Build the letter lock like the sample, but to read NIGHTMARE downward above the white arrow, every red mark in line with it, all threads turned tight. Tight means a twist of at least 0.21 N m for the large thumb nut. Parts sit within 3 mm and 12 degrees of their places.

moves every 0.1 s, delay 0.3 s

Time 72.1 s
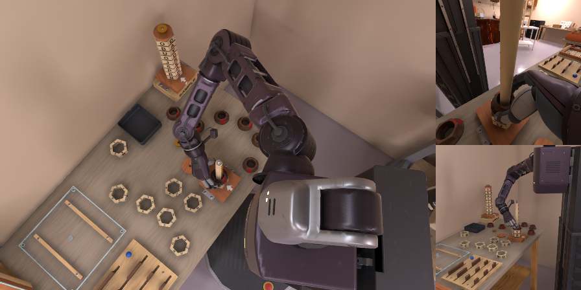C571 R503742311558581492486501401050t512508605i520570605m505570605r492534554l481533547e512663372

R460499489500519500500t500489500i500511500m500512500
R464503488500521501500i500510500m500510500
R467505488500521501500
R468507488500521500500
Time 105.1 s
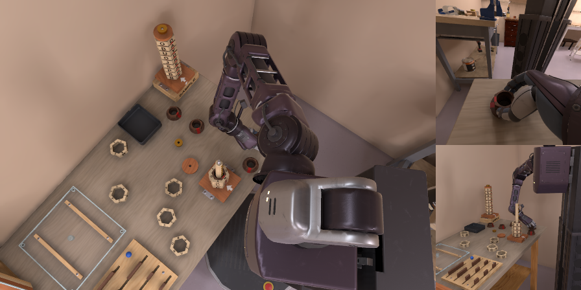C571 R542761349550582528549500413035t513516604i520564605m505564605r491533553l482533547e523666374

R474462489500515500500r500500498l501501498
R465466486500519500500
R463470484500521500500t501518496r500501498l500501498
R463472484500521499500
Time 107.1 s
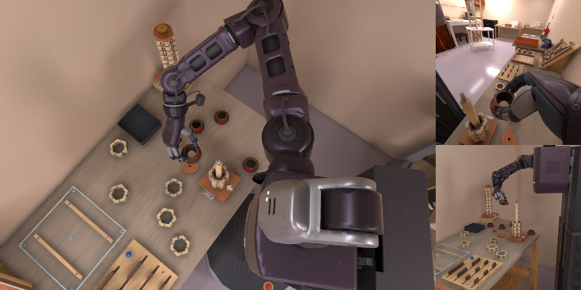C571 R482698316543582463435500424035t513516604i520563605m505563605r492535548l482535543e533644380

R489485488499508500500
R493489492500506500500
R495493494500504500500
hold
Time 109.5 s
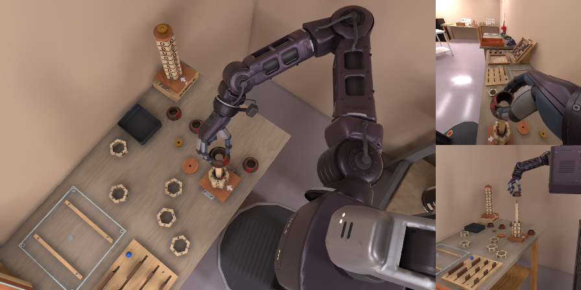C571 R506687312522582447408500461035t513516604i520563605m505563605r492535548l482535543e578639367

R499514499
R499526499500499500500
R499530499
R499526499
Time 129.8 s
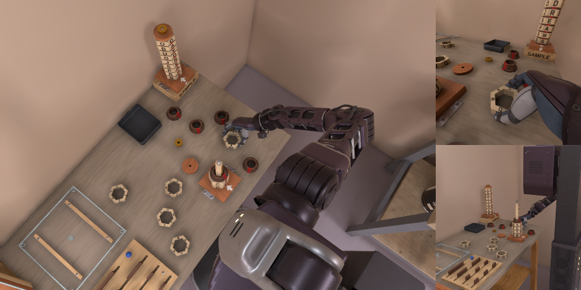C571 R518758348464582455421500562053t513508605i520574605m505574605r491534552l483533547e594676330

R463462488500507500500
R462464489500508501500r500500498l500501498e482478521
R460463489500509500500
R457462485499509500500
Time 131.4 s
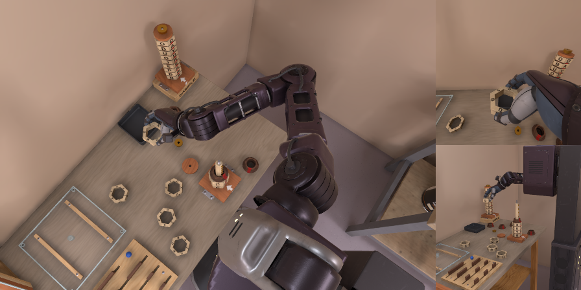C571 R456697330449582473454501589053t513508604i520574605m505573605r492535547l482535543e546671353

R492491498e487475505
Re497492501
hold
hold
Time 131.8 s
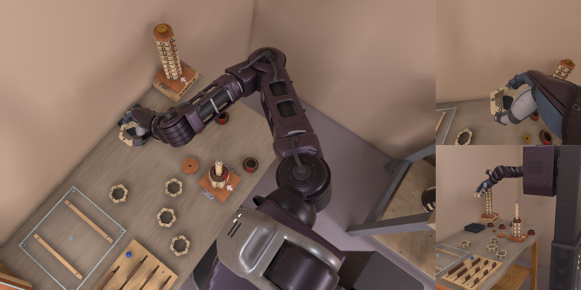C571 R447689328447582478461500592053t513508604i520574605m505573605r492535547l482535543e533656357

hold
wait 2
R501499498
hold
R500500498500501500500
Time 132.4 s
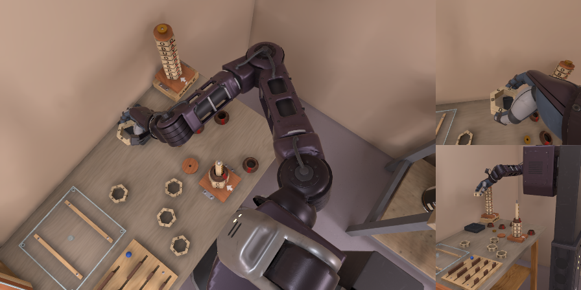C571 R447688328447582478461500592053t513508604i520574605m505573605r492535547l482535543e533656357

hold
hold
R500499499 B500500499
B496503492
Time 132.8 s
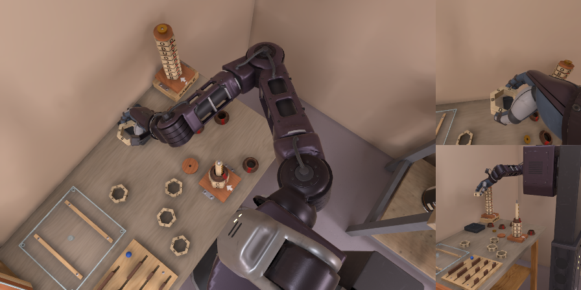C571 R447688328447582478462500592053t513508604i520574605m505573605r492535547l482535543e532656357

B489508480
B480514464
B472519450
B466524438
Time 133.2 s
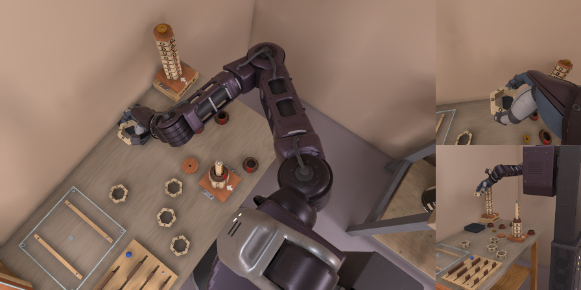C571 R448689329447582478463500593053t513508604i520574605m505573605r492535547l482535543e533656356

B462528430
B460531424
B459532422
B460530425
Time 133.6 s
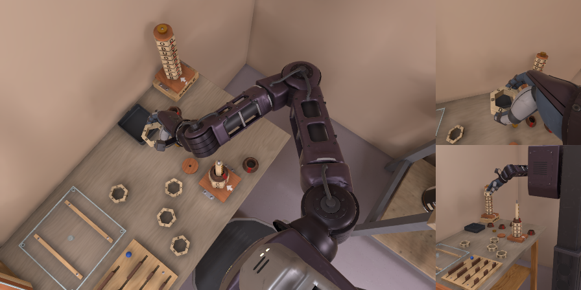C571 R470688325444582488480500598053t513508604i520574605m505573605r492535547l482535543e559656338

B462528430
B466525437
B472521447
B479515461
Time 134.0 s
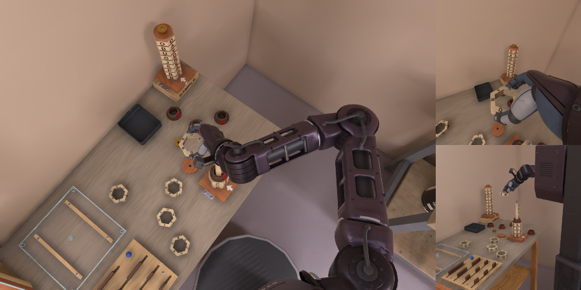C571 R494688316443582501501500600053t513508604i520574605m505573605r492535547l482535543e584656310

B488509477
hold
hold
hold
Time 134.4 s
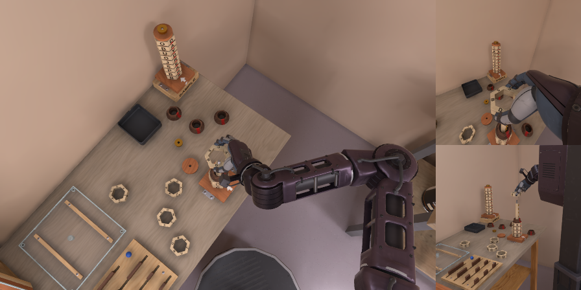C571 R507688309443582508513500599053t513508604i520574605m505573605r492535547l482535543e595656292

hold
hold
hold
hold
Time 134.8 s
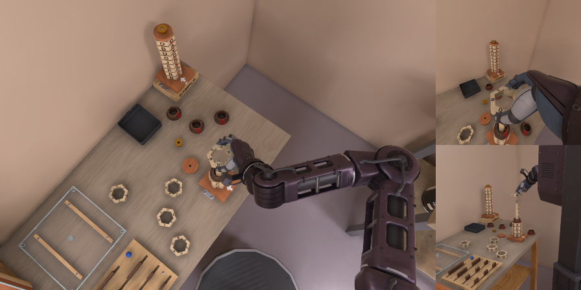C571 R507689311443582507513500599053t513508604i520574605m505573605r492535547l482535543e595656292

hold
R499509499e500499500
R498518498e499501500
R498526498e499506499
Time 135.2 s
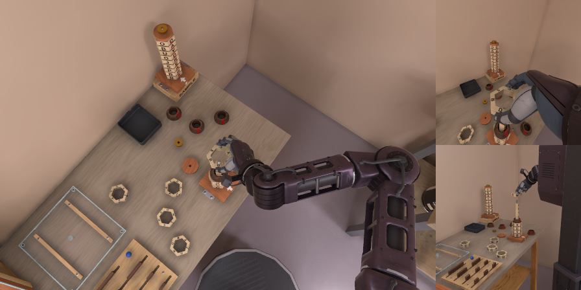C571 R507688310443582507513500599053t513508604i520574605m505573605r492535547l482535543e595656292

R498530498e499512497
R499539499e500518495
R500548499499499500500
R500552500500498500500
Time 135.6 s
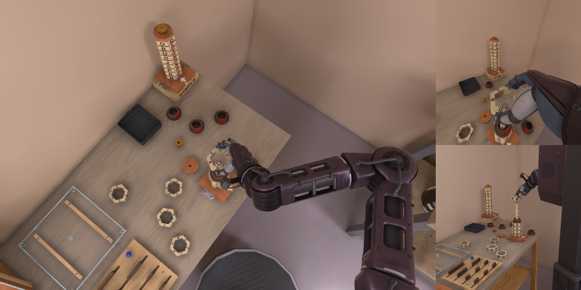C571 R506697310443582508513500599053t513508604i520574605m505573605r492535547l482535543e595658292

R500549500500497500500
R500541499
R500531499500499500500
R500518499
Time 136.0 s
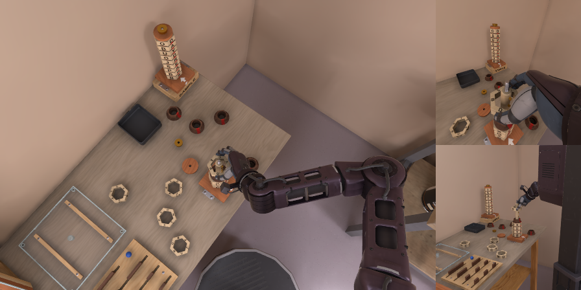C571 R506716310443582506511501599053t513508604i520574605m505573605r492535547l482535543e595668289

R500507499
hold
hold
hold
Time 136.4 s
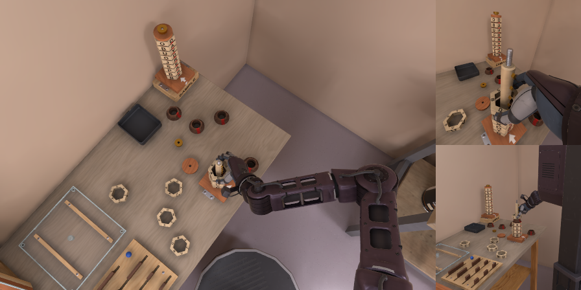C571 R506725310443582505510501600053t513508604i520574605m505573605r492535547l482535543e594673287

hold
hold
R499499500
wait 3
R500500499i501493500m499491499r499501500
R500502499501500501500
R500506499
R500509499
R500507499
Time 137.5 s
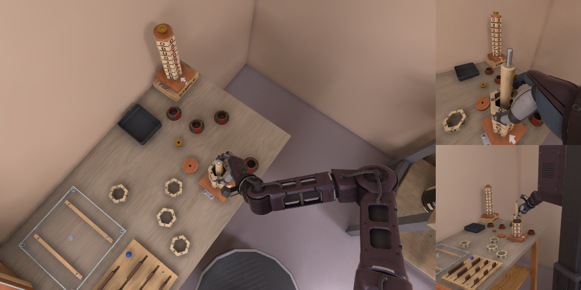C571 R506725310443582505510500600053t513508604i520574605m505573605r491536547l482535543e594673286

hold
R499500499
hold
hold
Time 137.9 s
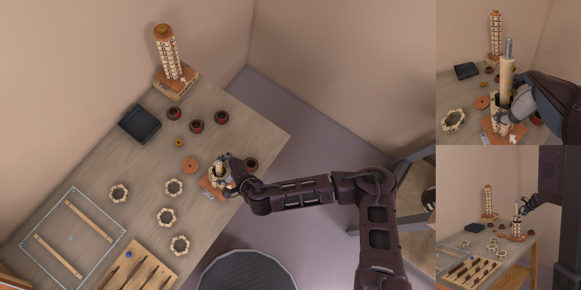C571 R506728310442581506510500600053t513508604i521573605m505573605r491536547l482535543e594674286

R499506499500503500500
R498511498500504500500t501512499i499495500m500493499
R498510498500504500500t500504500i500498500m500498500
R499504499t500499500i500501500m500501500
Rt500497500i500503500m500503500
Rt500496500i500505500m500505500
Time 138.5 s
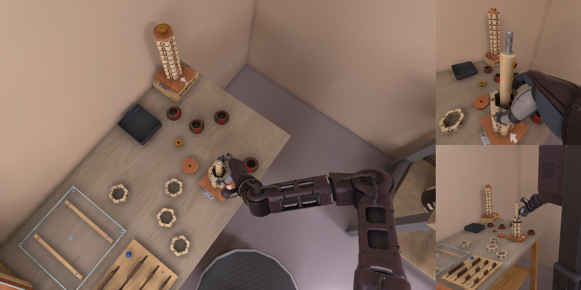C571 R506731310442581508513500599054t513507604i520574605m505574605r491536547l482535543e593677285

Rt500492500i500507500m500507500r500500501l500500502
Rt500494500i500503500m500503500r500498505l500499503
Rr500499504l501498505
R501498499
